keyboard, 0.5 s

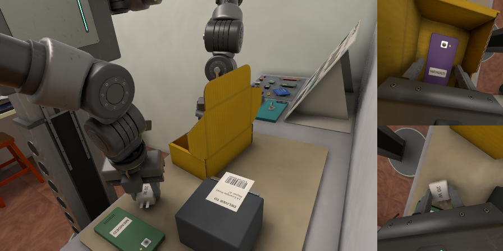R -136 370 379, 0 97 25, 100 0 0, 39. L 29 369 546, -18 97 -19, -72 0 70, 76. Base. Camera 404, -5 48 88, 99 11 0

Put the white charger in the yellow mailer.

R> d32 r63 w57 i1 e13 x8 L> d21 r89 w32 i2 l2 x17
